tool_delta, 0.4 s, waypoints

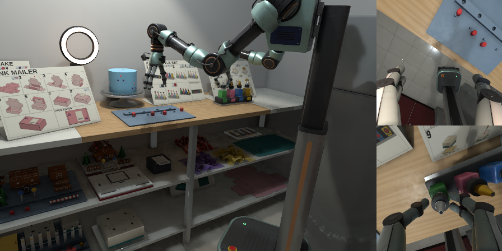R 252 335 1864, 4 100 1, 97 -4 25, 39, tips 0 -28 145, 12 27 146, -12 28 146. L -136 246 1309, 0 100 0, 45 0 90, 126, tips 0 75 145, 12 -74 147, -12 -74 147. Base. Camera 466, 2 32 95, 100 -6 0

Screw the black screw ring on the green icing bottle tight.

R498500500499503390501t500500500i500500500m500500500 L500500500 B500500500
